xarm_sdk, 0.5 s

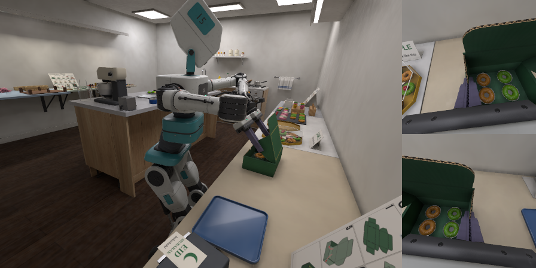R 462 -126 941, 63 -19 -75, -31 -95 -1, 2. L 518 73 939, 64 -18 -75, -25 -97 1, 2. Base. Camera 374 -955 1290, -22 91 -34, 97 25 4
right.set_servo_cartesian([461.7, -126.1, 941.1, -179.0, -41.6, -18.5])
right.set_gripper_position(15)
left.set_servo_cartesian([517.9, 73.2, 939.0, 179.3, -41.7, -14.3])
left.set_gripper_position(15)
base.move(0.0, 0.0, 0.0)

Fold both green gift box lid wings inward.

right.set_servo_cartesian([451.9, -122.3, 922.3, -178.4, -53.0, -19.2])
right.set_gripper_position(0)
left.set_servo_cartesian([508.5, 75.2, 921.8, 177.9, -52.7, -12.8])
left.set_gripper_position(0)
base.move(-0.1, 0.0, 0.0)
